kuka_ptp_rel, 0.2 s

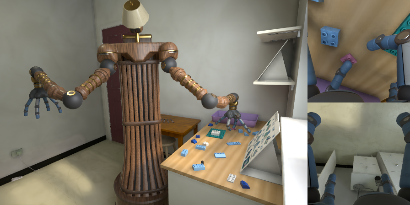R joints 17 64 76 123 -75 -115 -144, 230 -701 286, 0 0 -100, 98 17 0, 195, tips 0 -110 179, 109 0 179, 0 109 179, -109 0 179. L joints 31 56 99 100 -55 -88 -7, 114 787 15, -1 1 -100, 60 -80 -1, 55, tips 0 37 167, 143 0 160, -1 -38 167, -146 0 157. Torso joints 370. Base. Camera 1487 -11 566, -98 8 -20, 9 100 -4

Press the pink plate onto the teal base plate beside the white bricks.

L: PTP_REL {A1 -0.07, A2 0.01, A3 -0.01, A4 0.02, A5 -0.02, A6 -0.01, A7 0.05}
L: GRIP(57.4)
